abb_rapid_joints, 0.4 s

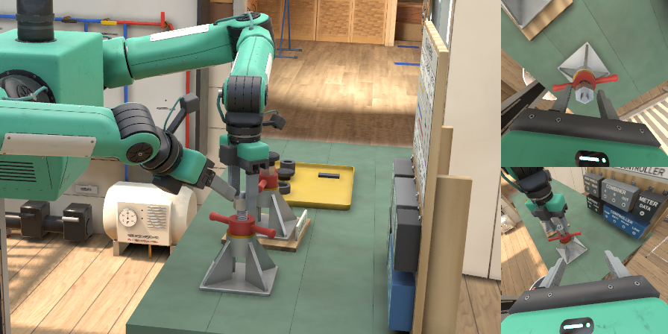R joints 34 105 -35 134 -50 33 -39, 446 -309 1134, 47 67 -58, 82 -57 0, 78. L joints 103 7 -100 99 -79 80 128, 484 -86 1041, 1 0 -100, 61 -79 0, 51. Torso joints 663. Camera 616 -1631 1559, -7 96 -28, 100 9 3
T_ROB_R: MoveAbsJ [34.0,104.7,-34.7,133.9,-49.7,32.8,-39.2], vmax, fine, tool0;
T_ROB_R: g_MoveTo 78.1;
T_ROB_L: MoveAbsJ [103.1,7.3,-99.6,99.4,-78.8,80.3,127.6], vmax, fine, tool0;
T_ROB_L: g_MoveTo 50.5;
Set_torso [662.6];

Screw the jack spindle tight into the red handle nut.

T_ROB_L: MoveAbsJ [102.6,7.2,-99.4,99.2,-79.1,80.7,124.7], vmax, fine, tool0;
T_ROB_L: g_MoveTo 18.5;
